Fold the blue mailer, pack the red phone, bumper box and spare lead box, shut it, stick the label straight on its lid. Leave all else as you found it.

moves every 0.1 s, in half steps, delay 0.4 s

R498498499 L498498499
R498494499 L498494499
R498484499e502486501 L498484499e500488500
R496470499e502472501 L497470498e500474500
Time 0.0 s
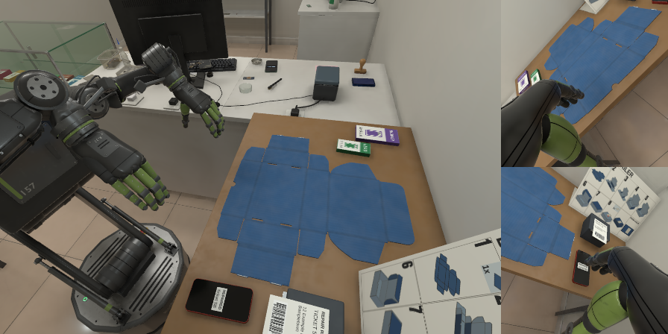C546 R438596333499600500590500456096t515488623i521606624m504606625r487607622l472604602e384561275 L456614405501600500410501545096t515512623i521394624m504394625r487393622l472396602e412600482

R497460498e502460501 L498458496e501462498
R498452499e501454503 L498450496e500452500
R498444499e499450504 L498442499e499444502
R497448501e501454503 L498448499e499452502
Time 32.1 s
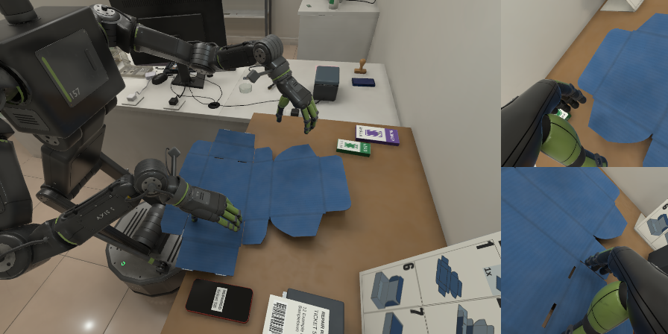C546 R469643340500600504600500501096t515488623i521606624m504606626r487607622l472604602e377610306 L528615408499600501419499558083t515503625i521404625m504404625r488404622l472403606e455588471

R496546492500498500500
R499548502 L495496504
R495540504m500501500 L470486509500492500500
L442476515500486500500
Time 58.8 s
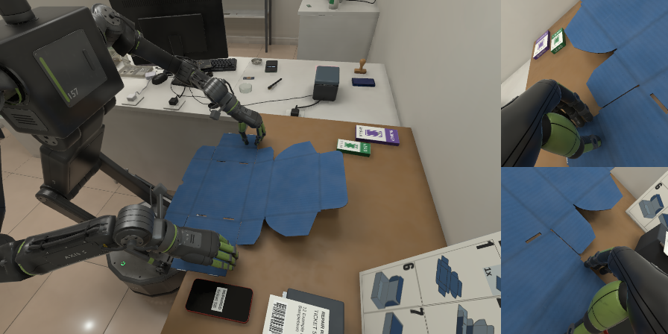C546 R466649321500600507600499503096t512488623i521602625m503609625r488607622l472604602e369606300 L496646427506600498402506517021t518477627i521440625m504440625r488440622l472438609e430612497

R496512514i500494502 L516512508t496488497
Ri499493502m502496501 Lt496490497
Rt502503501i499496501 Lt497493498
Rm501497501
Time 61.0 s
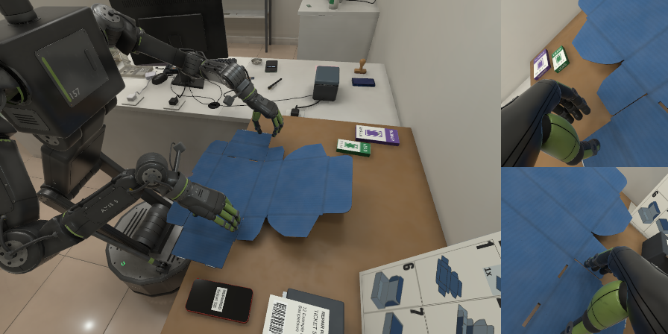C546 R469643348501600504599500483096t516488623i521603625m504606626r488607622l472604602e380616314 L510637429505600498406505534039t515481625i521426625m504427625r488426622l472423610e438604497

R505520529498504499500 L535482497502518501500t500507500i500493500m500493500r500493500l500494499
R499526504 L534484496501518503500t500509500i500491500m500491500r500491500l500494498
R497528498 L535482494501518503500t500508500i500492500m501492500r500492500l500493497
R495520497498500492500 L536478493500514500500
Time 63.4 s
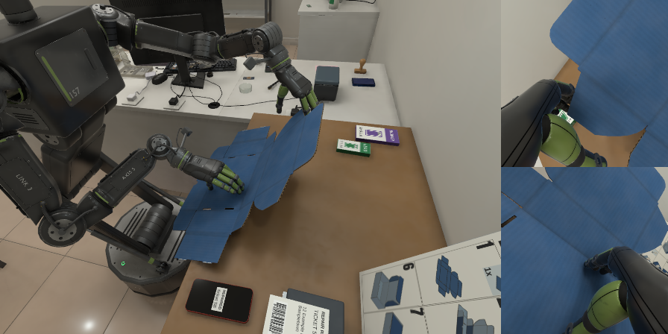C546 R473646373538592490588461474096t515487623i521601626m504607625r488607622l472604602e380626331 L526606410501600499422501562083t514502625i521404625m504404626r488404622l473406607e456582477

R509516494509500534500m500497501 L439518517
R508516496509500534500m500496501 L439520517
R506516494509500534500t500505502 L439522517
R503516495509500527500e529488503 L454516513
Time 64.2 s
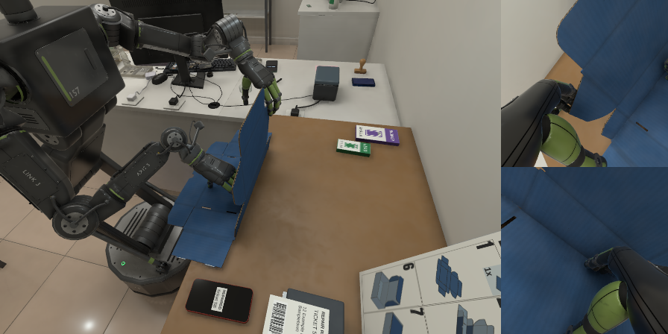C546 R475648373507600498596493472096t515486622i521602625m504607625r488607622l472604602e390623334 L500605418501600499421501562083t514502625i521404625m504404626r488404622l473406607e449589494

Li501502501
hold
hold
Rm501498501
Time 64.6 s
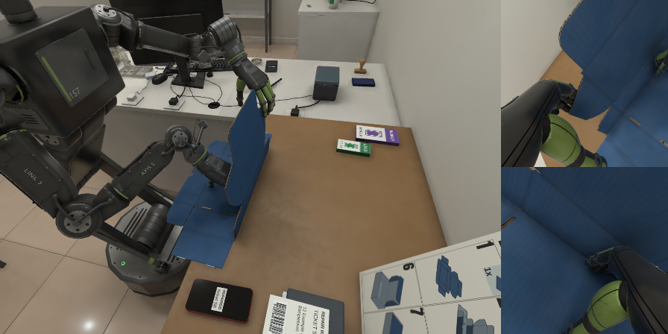C546 R475648373503600499596497471096t515488623i521606624m504606625r488607622l472604602e392622334 L497606418500600500422501562083t514502625i521403625m504404626r488404622l473406607e448590496

Li500502500
hold
Rt501504501
Li501501500
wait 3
Li500501500
Rt501504501
hold
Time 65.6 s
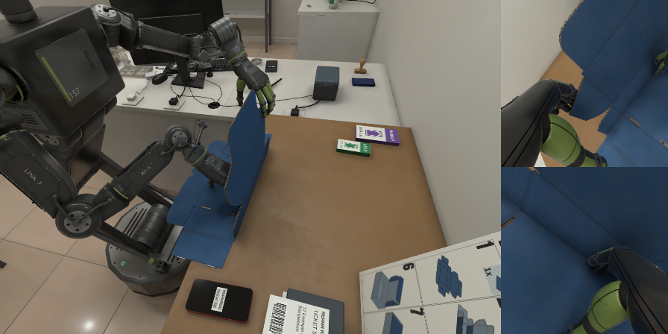C546 R475648373503600499596497471096t515488623i521606624m504606625r488607622l472604602e392622334 L497606418500600500422501562083t514502625i521404625m504404626r488404622l473406607e448590496

hold
hold
Rt501505501m500499501
hold
hold
Rt501505501
Rt501504500
R497512498t501503500
hold
Rt501503501
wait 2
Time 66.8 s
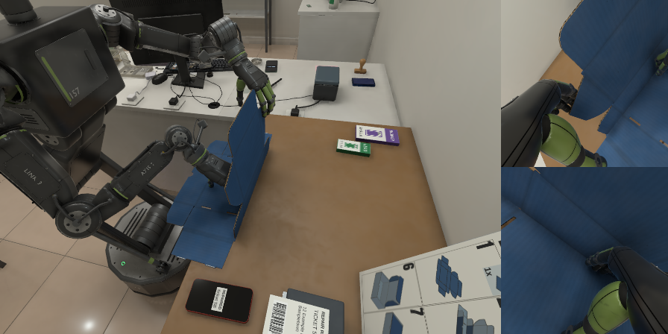C546 R475648373503600499596497471096t515489623i521606624m504607625r488607622l472604602e392622334 L497606418500600500422501562083t514502625i521404625m504404626r488404622l473406607e448590496

Rm501499501
Rt501504501
hold
Rt501503501
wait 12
Rm501500501 Li501502501
Rt500502500
hold
hold
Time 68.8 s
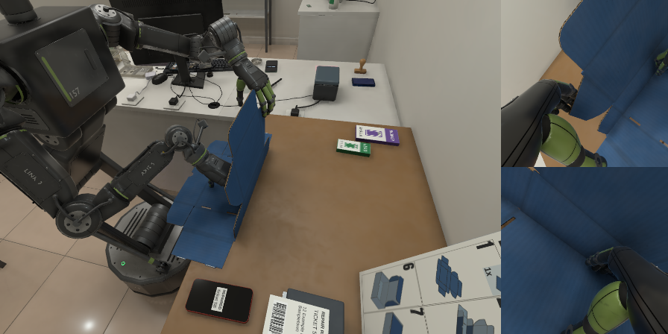C546 R475648373503600499596497471096t516490623i521606624m504606625r488607622l472604602e392622334 L497606418500600500422501562083t514502625i521404625m504404626r488404622l473406607e448590496

Li500501500
Rt500503501m501499500
Rt500502500 L519500493
L558502481
L588508472
L595520469e526480443
Rm501499501 L596530470i500500499
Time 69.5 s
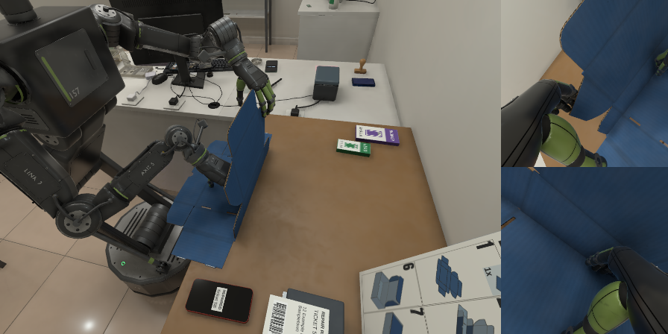C546 R475648373503600499596497471096t515490623i521606624m504606625r488607622l472604602e392622334 L497605418500600500422501562082t514502625i521405626m504404626r488404622l473405607e448590496

L592538472
R494500491501498503500 L572536478i500499500
R489476476502496504500 L534518489
R481462452503494502500t500500501 L507502497
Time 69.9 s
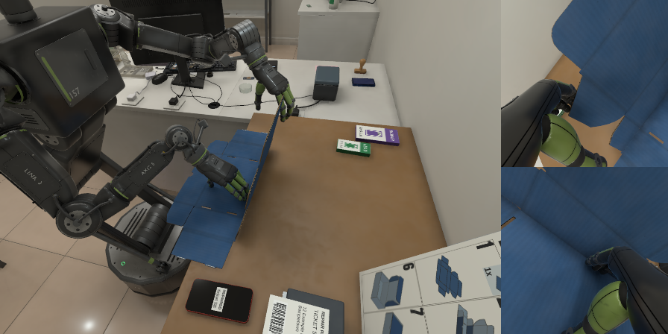C546 R475648373502600500596498471096t515489622i521606624m504607625r488607622l472604602e392622334 L514608413500600500422500562082t514502625i521405626m504404626r488403622l473405607e453587485

R473468428504490501500t500497501m499500500
R465488410504488501500
R469496405503486499500t500498500
R468498403503486499500
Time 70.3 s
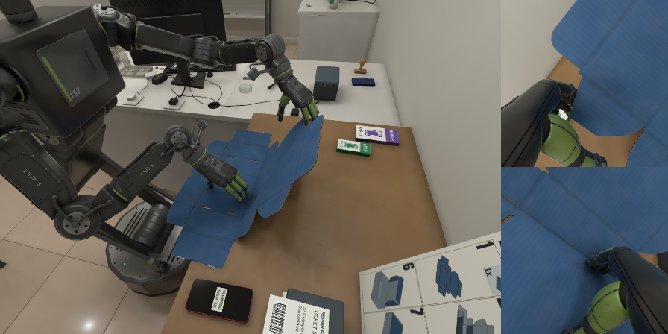C546 R474647371501600500596499472096t516491623i521606624m505606626r488607622l472604602e392621332 L529615409499600500422500562083t514502625i521404625m504404626r488403622l473405607e456584474

R469498405504488501500
R469498405504488501500e440458432
R469496405506488499500
R474506423503490499500
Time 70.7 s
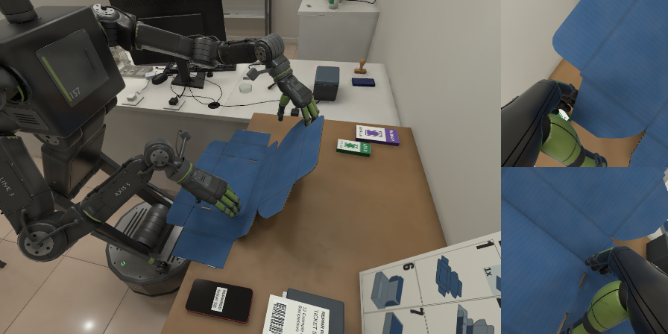C546 R468643353501600502598500481096t515488623i521606624m504606626r488607622l472604602e381617317 L529615409500600500422501562083t514502625i521404626m504404626r488403622l473405607e456584474

R486526462
R496544492
R499550502500500500500
R496544502
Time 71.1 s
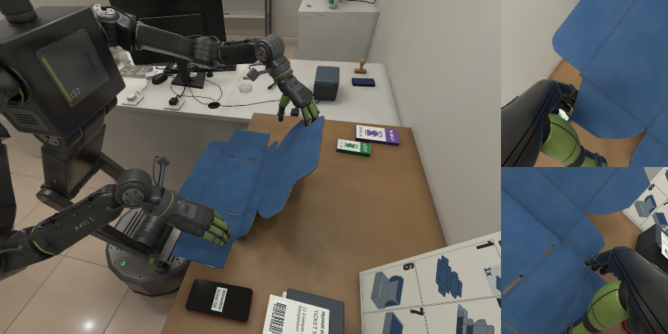C546 R462643332500600506600500490096t515488623i521606624m504606626r488607622l472604602e367609302 L529615409500600500422501562083t514502625i521404626m504404626r488403622l473405607e456584474

R492542502m500502501
R492542502m500503501
hold
Rt500503501m500504502
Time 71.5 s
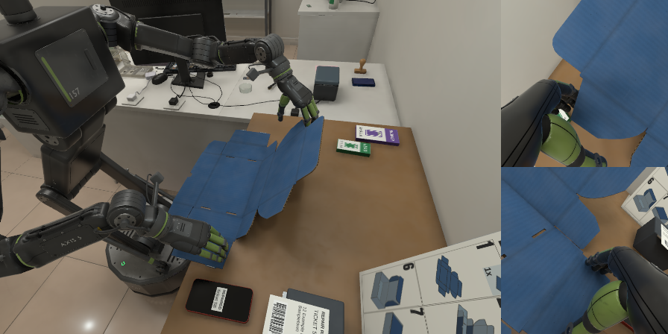C546 R461648326504600506600497493096t515487623i521606624m504604624r488607622l472604602e363608301 L528614409500600499422501562083t514502625i521404626m504404626r488403622l473405607e456584474

Rm500505502
Rt500504501m499506502 Li499500500
L504502498
Rt500505501m499506502 L506502499
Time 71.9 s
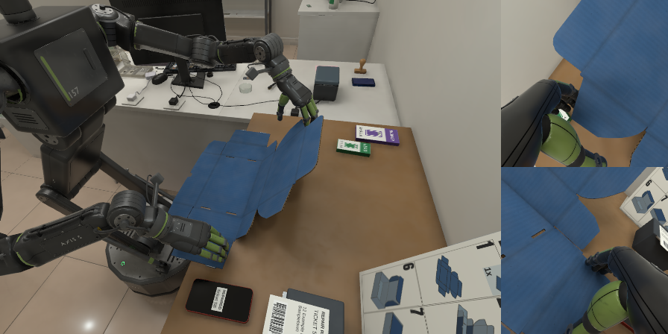C546 R461648326504600506600496493096t515486622i521606624m504604624r488607622l472604602e363608301 L528614409501600499422501562083t514502625i521404626m504404626r488403622l473405607e456584474

R492542502t500505502m500507502
Li501500500
Rt501505502m500508501
Rt501505502
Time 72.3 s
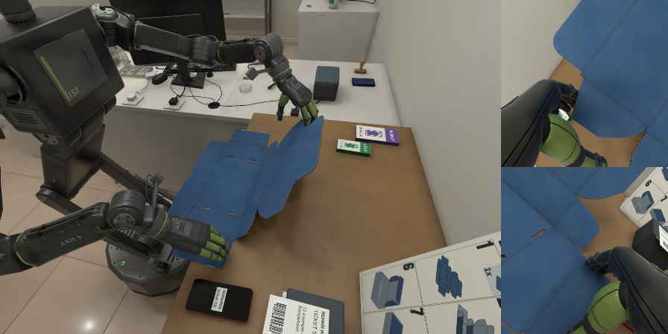C546 R461648327505600505600496493096t515486622i521606624m504604625r488607622l472604602e363609301 L528614409501600499422501562083t514502625i520404625m504404626r488403622l473405607e456584474

L501500496
Rm500509500 L478482500502498501500
Rt501505502 L451462506502496501500
L433460511
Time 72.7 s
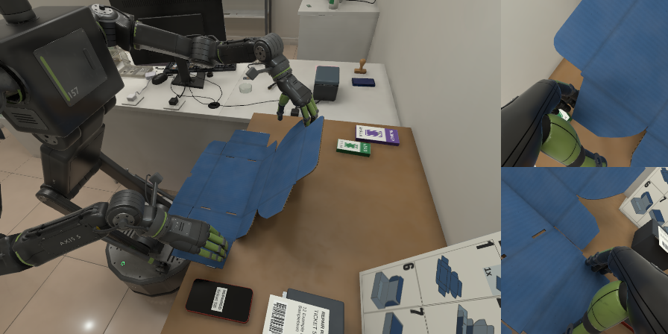C546 R461648327505600505600495493096t515487623i521606624m504604626r488607622l472604602e363609301 L528614409501600499422501562083t514502625i521404625m504404626r488403622l473405607e456584474

Rm500510500 L426470514i500501500
Rt501505502 L422480516501500503500
L422490516t501501500i500501500m500499500
Rm501510499 L424498514502504504500i501500500e482508546
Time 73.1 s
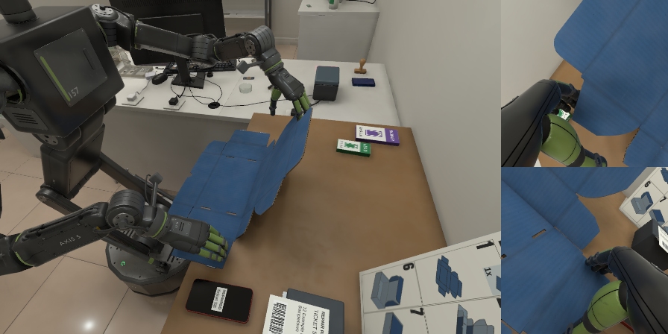C546 R461648327505600505600495493096t515487623i521606624m504605626r488607622l472604602e363609301 L521609411501600500420501561083t514502625i521404625m504404626r488403622l473405607e455585478

L428502515502508504500t500505500i500496500m500495500r500495500l500494497
L442506512501518503500i500495500
L456508509501532503500t500504499i500495500m500495500r500495499l499494497
Rm500504500 L460510507501538503500t500503499i500497500m500496500r500496499l499495497
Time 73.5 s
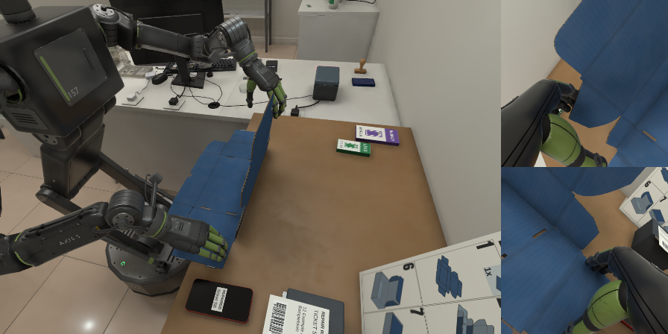C546 R461648327505600505600495493096t515488623i521606624m504605626r488607622l472604602e363609301 L503604415501600500420501561084t515503625i521404625m504404626r488403622l473405607e452588489

Rt502506502m500503500 L461512505500538500500t500505499i501495499m500495500r500495500l499494497
Rm500502501 L455522499500538500500i501496498
Rm500501501 L453530498501536503500r500498500
Rm499500501 L458548501501538503500i501497499
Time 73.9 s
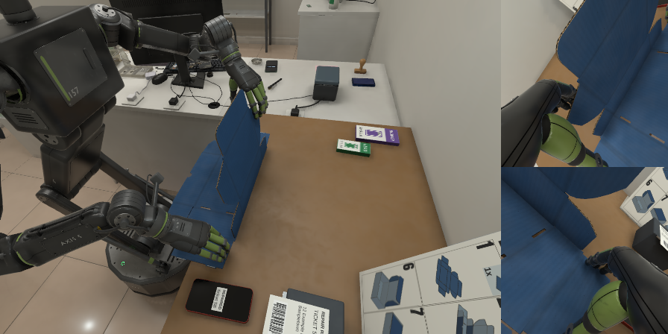C546 R461648327504600505600496492096t515487623i521606624m504611625r488607622l472604602e363608301 L490605418500600500432500573095t515508624i521397625m504398626r487398622l473401605e447589497

Rt502506502m499499501 L472562506500536500500
Rm499498502 L494564506502532501500
Rm499497502 L515558503501528503500
Rt502507502m499496502 L529552495499524502500i501501500
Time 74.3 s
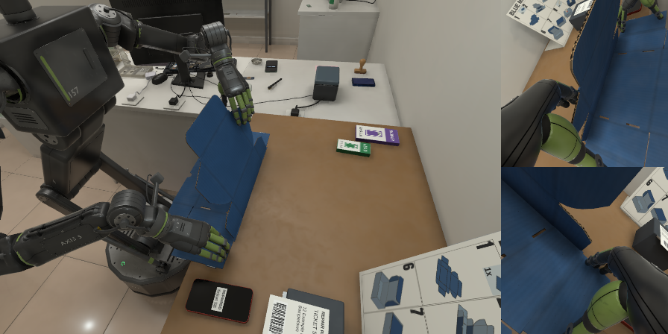C546 R461648327504600505600497493096t515487623i521606624m504611624r488607622l472604602e363608301 L479610419500600500455500589096t515512623i521395624m504394626r487393622l472396602e443591503

Rm500495502 L535546494500520500500i501502500
Rm500494502 L525530495503512499500i500503501
Rm500493503
Rt502509503 L504502498i500503501
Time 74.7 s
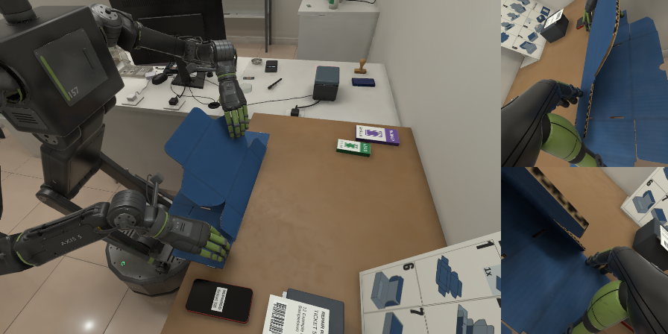C546 R461648327504600505600496493096t515487623i521606624m504611624r488607622l472604602e363608301 L479623420500600500477500597096t515512623i521391623m504394626r487393621l472396602e439595506

Rm499492503 L504500498500500500500i500504501
Rt502510503 Li500505501
Rm499491503 Li500506502
Rm499490503 Li500509503
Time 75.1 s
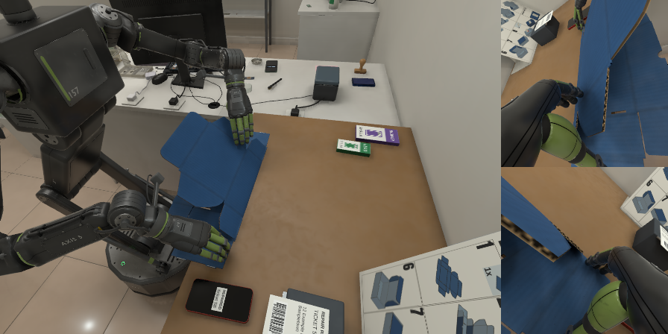C546 R461648327504600505600496493096t515486622i521606624m504610624r488607622l472604602e363608301 L482628420500600500485500599096t515512623i521392623m504394626r487393621l472396602e440597503

Rt502510503m499489503 Li500510503
Rt502511503
Rm500488503
Rm500487503 Li500506501
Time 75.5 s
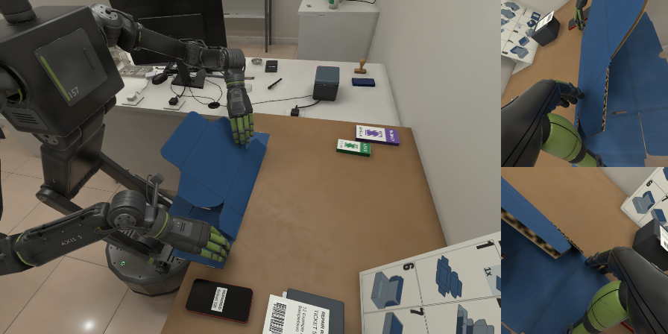C546 R461648327504600505600496493096t515486622i521606624m504610625r488607622l472604602e363608301 L483628420500600500485500599096t515512623i521395624m504394626r487393621l472396602e440597503

Rt502512504
Rm499486503 Li500506501
Rt502513504m499486503 Li500507502
Rt502513504m499485503 Li500507502
Li500506501
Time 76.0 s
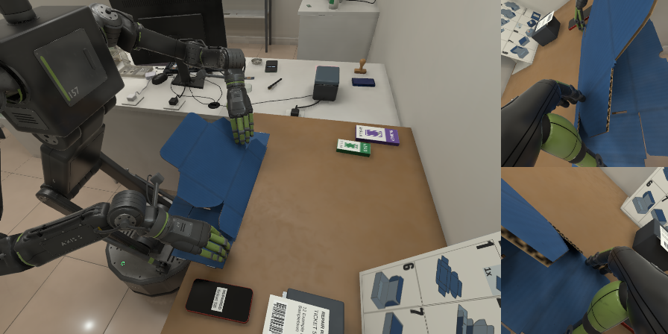C546 R461648327504600505600496493096t515486622i521606624m504610625r488607622l472604602e363608301 L483628420500600500485500599096t515512623i521402626m504394626r487393621l472396602e440597503

Rt502514504m500484503 Li500503500
Rm500483503 L504504498i500501500
L513514494502502501500
Rt502515504m499482503 L521522490
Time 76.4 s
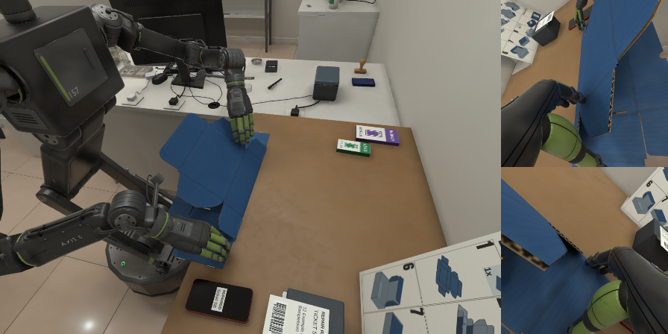C546 R461648327504600505600496493096t515486622i521606624m504609624r488607622l472604602e363608301 L483628420500600500484500599096t515512623i520404627m504394626r487393621l472396602e440597503

L525526488502504501500
Rm499481503 L525526488i501501500
Rt502516504 L524528489
Rm500480503 L519526489501502498500
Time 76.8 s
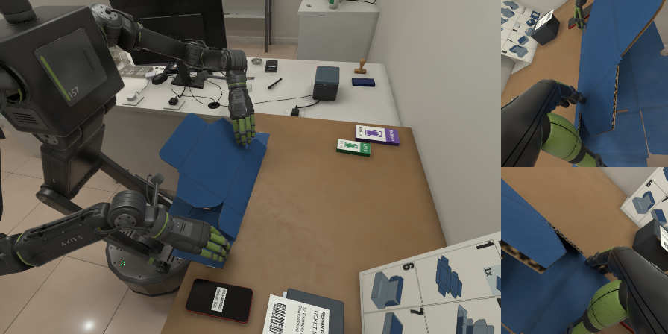C546 R461648327504600505600496493096t515486622i521606624m504609624r488607622l472604602e363608301 L484630420500600500485500599096t515512623i520404627m504394626r487393621l472396602e440597502

Rm500479503 L513518492i501501500
Rt502517504 Li501501500
Rm500478503
Rt501517504
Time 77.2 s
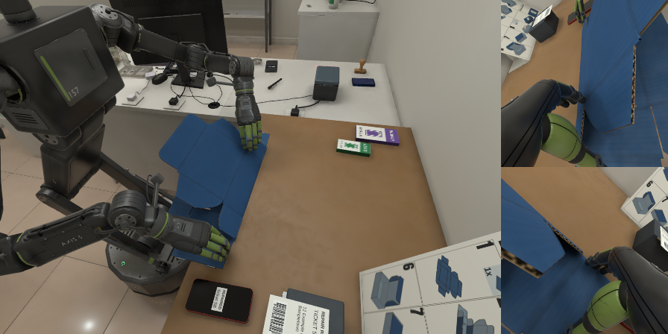C546 R462648327504600505600496493096t515486622i521606624m504609625r488607622l472604602e363608301 L489634418500600500486500599096t515512623i520403626m504394626r487393621l472396602e442598498

Rt501518504m500477503
Rm500476503 Li499501501
hold
Rt502519504m500475503 Li498501500
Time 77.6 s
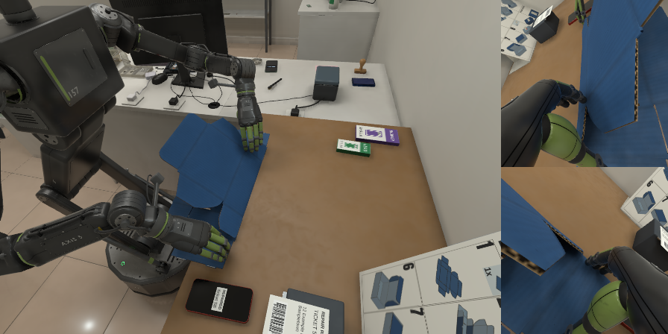C546 R461648327504600505600496493096t515486622i521606624m504609625r488607622l472604602e364608301 L490635417501600499487501599096t515512623i522404626m504394626r487393621l472396602e442599497

Rt502519505 L502512497
Rm500474503 L502516497i498500500
Rt501520505m500474503 L504518498
Rm500474503 L504520498504500501500i498499500
